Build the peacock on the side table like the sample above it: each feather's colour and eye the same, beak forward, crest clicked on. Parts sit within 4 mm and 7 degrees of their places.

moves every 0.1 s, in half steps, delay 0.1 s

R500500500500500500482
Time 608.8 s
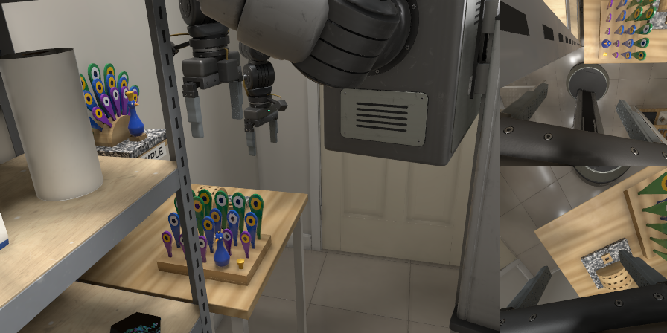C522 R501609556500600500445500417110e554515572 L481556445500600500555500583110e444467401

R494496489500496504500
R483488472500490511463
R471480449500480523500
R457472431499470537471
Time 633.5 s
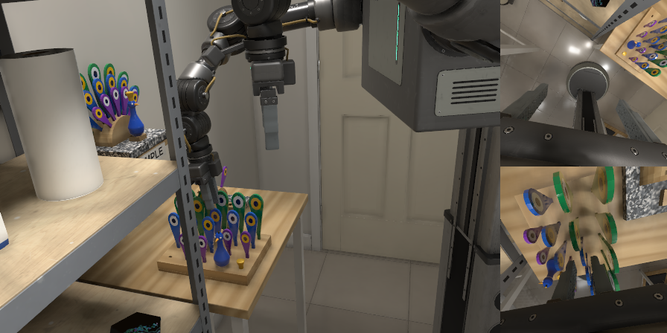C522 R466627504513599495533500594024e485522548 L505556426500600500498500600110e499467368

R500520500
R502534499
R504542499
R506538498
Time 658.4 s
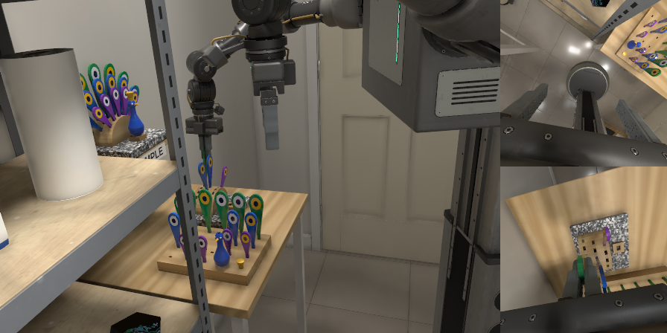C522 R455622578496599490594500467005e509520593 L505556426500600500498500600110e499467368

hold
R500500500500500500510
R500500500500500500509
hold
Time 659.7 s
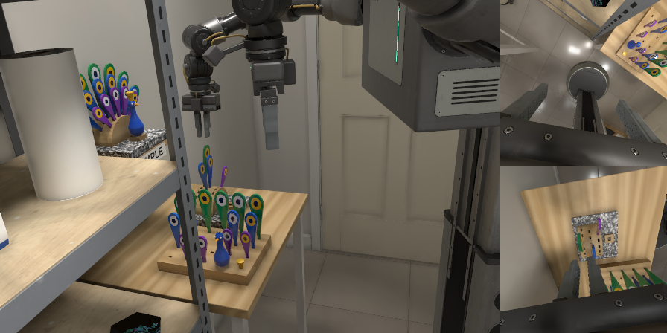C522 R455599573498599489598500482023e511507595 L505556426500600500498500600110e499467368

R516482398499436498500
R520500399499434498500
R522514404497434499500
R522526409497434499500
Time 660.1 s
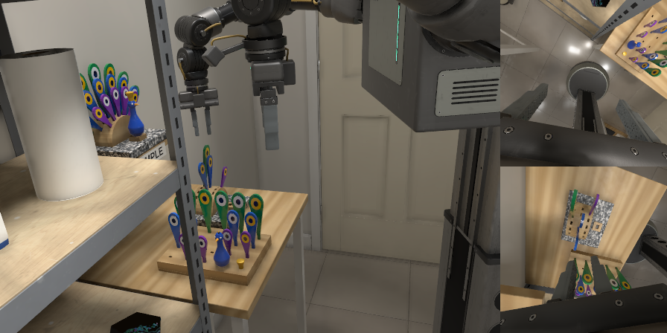C522 R459596553504599489596499527024e504504588 L505556426500600500498500600110e499467368

R522534415497436499500
R524540414497436499500e460512444
R524546414497434499500e459516436
R526550414499436498500e457522431
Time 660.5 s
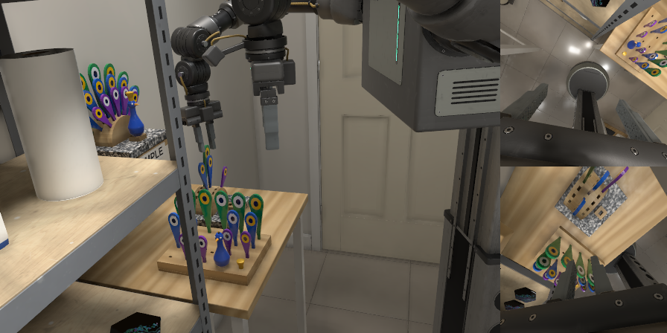C522 R463603535509599491574499568024e496507576 L505556426500600500498500600110e499467368

R526556416499440498500e458530428
R524554425498450501500e468530435
R521552441498462501500
R514540463498478501500
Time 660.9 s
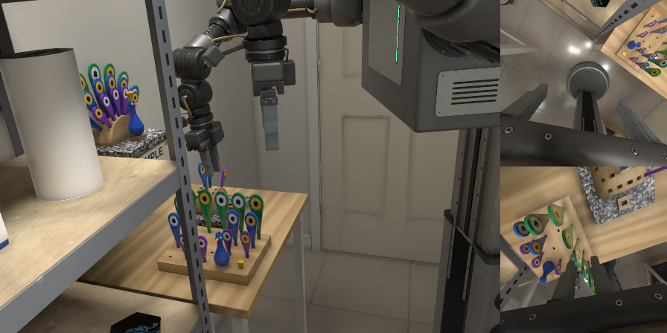C522 R468614518513599495541499591024e489513562 L505556426500600500498500600110e499467368

R506530483498490501500
R505516496
hold
R500498500500500500500
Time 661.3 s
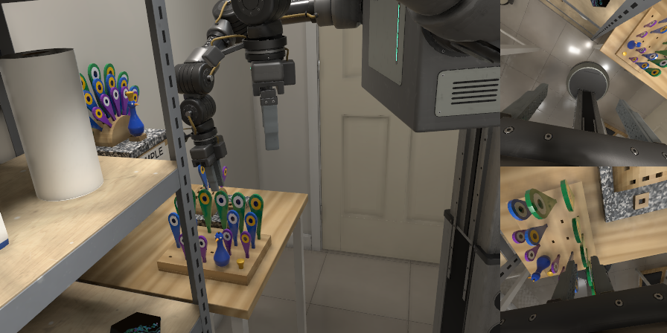C522 R469620515513599495534500594024e488516560 L505556426500600500498500600110e499467368

hold
R499506498
R502524499
R504542499
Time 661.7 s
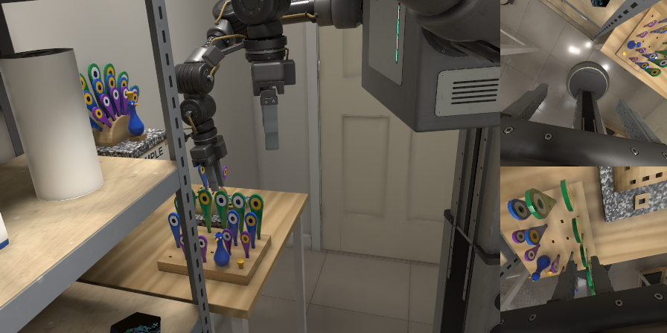C522 R469620514513599495534500594024e488517560 L505556426500600500498500600110e499467368

R506552500
R506550500
R508540497
R503524497
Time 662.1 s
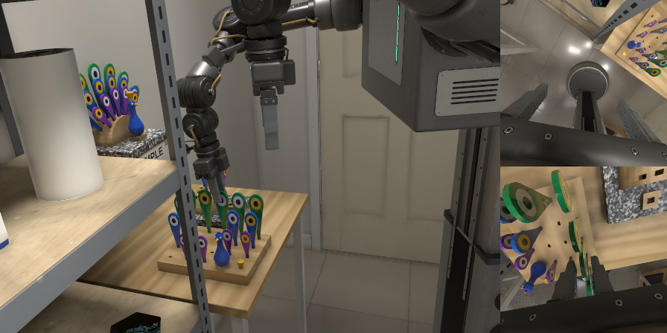C522 R470630514514599495534500594024e488524558 L505556426500600500498500600110e499467368

R502510499
hold
hold
R500500500500500500476
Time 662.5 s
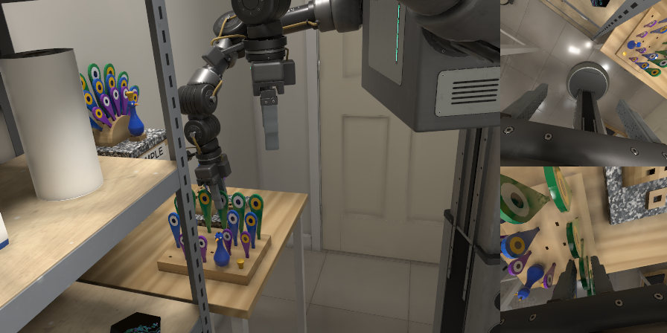C522 R471633514513599495534500594024e488525557 L505556426500600500498500600110e499467368

hold
hold
hold
hold
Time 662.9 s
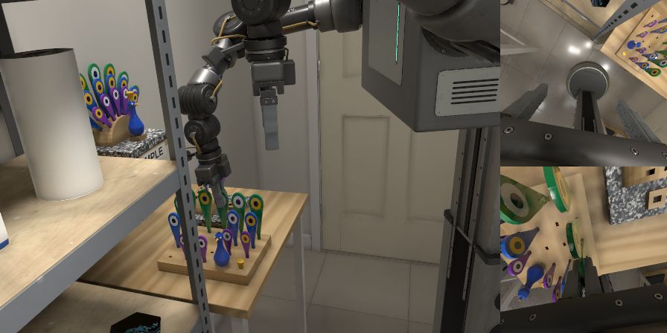C522 R471633514514599495534500594005e488525557 L505556426500600500498500600110e499467368

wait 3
R500472500
R500442500500502500500
R499412503500510500500e500440523
R500400504500520500500e505430530
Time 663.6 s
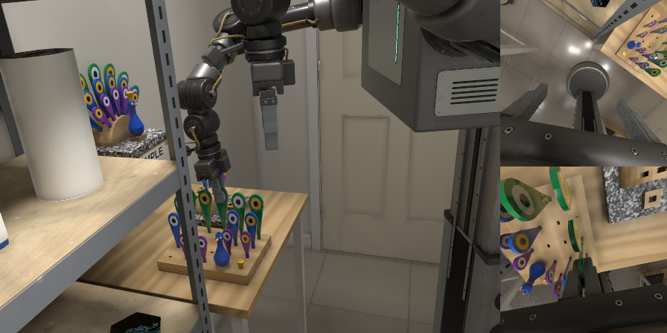C522 R471625514513599495535500594005e488518560 L505556426500600500498500600110e499467368

R497390510500532500500
R494390517500540500500
R488394532499546498500
R482404545499550498500
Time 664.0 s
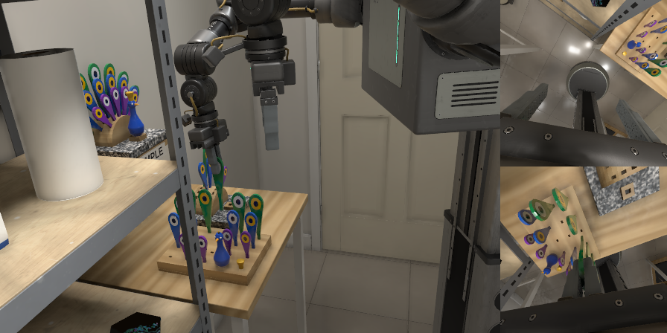C522 R470603517511599492556501583005e492505570 L505556426500600500498500600110e499467368

R474416563499554498500
R468430576499556498500
R464446588500558500500e539472554
R461462596502558499500e538480550
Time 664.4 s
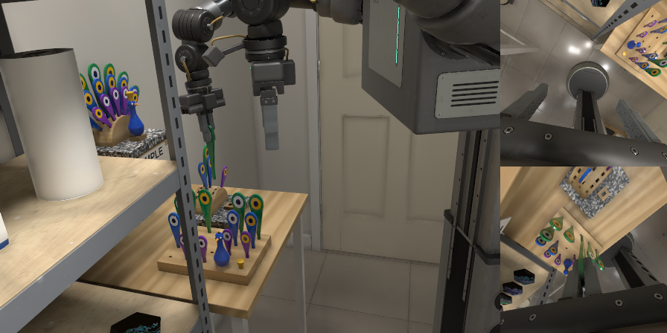C522 R464586530508599488583500555005e500497582 L505556426500600500498500600110e499467368

R456476600500558500500e532492541
R456490600500558500500e528504535
R458512594500556500500e521514528
R460540587502556499500
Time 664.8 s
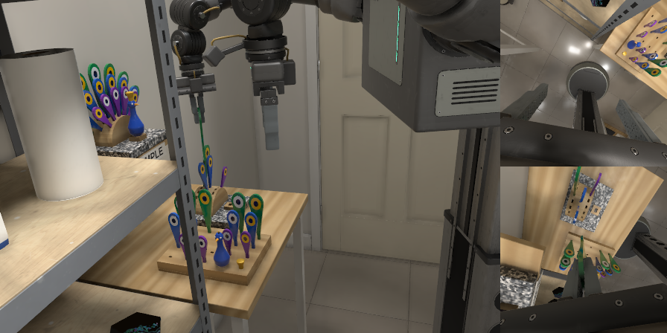C522 R456582551502599485599500516005e506498589 L505556426500600500498500600110e499467368

R469572567502552499500
R478594544501546502500
R487596524501540502500
R494588513501532502500
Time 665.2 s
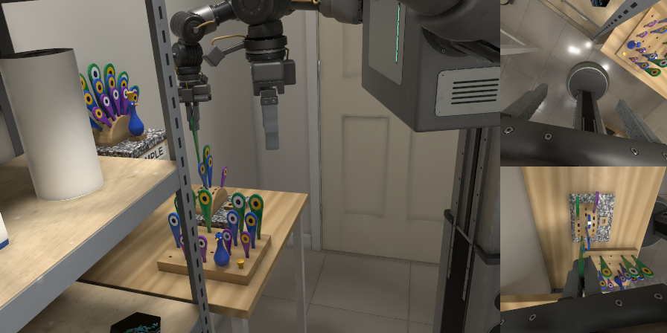C522 R450597563498599485598499481005e506509591 L505556426500600500498500600110e499467368

R499570503501522502500
R500552500501514502500
R499526498
hold
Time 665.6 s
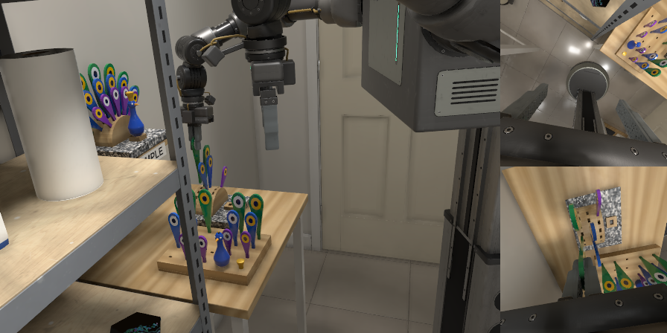C522 R449611564495599486594500466005e506516590 L505556426500600500498500600110e499467368

hold
R502500499
hold
R502504499
R502508499
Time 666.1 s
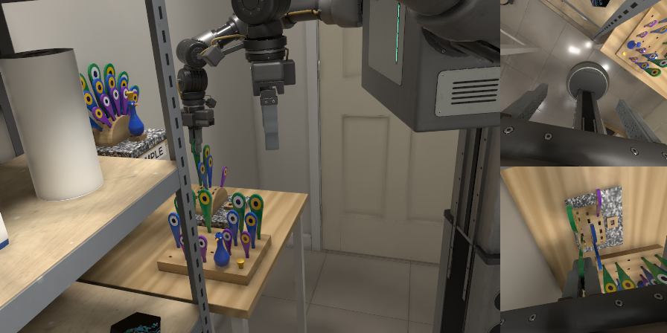C522 R450611564495599486594500467005e506516590 L505556426500600500498500600110e499467368

R501512497
R501512497
R502510499
R500510500
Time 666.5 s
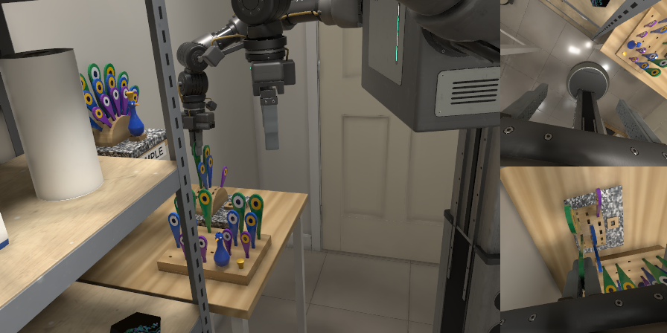C522 R450614564495599486594500467005e506517590 L505556426500600500498500600110e499467368

R500512500
R499512498
R500512500
R500510500
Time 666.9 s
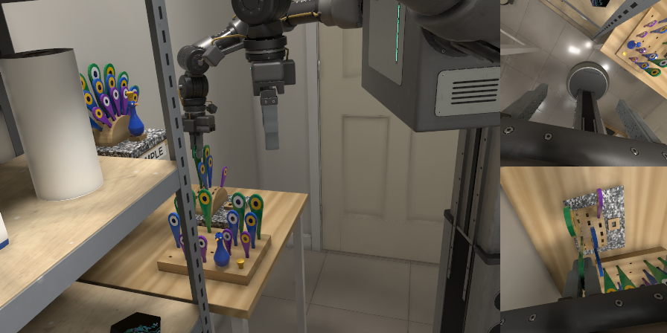C522 R450616564495599487594500467005e506519589 L505556426500600500498500600110e499467368

R500510500
R499512498
R501512497
R502508499
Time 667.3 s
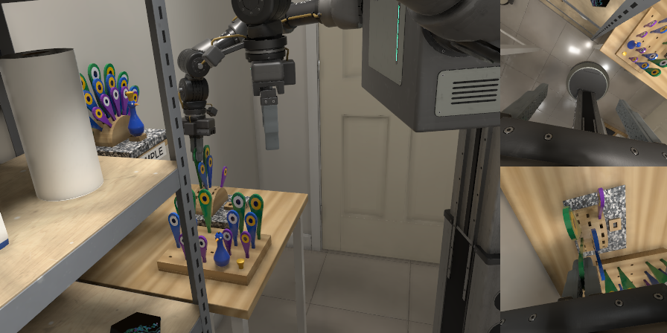C522 R450619564495599487594500467005e505520588 L505556426500600500498500600110e499467368

hold
hold
R500502500500500500510
R499502498499500498509
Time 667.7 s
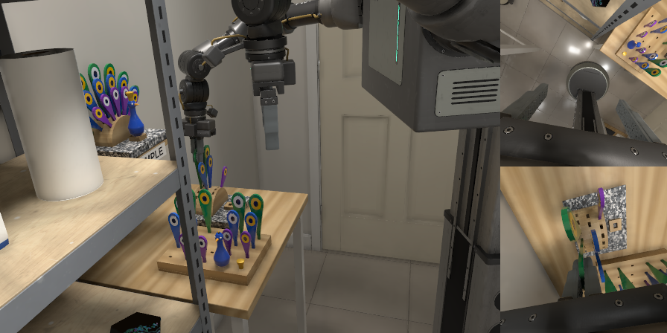C522 R450619564495599487594500467005e505521589 L505556426500600500498500600110e499467368

hold
hold
R501492502e501488502
R501466502
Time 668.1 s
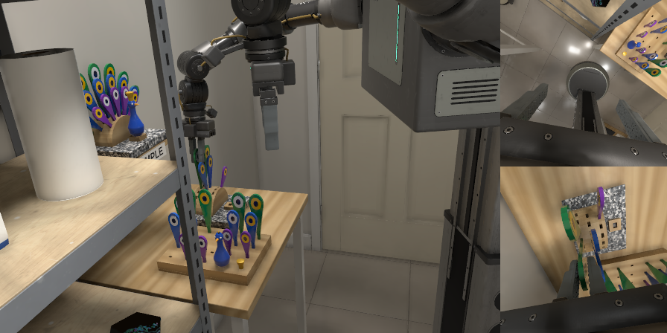C522 R450619564496599486594499467014e505520588 L505556426500600500498500600110e499467368

R500440500
R500426500
R504426492
R513436476500502500500
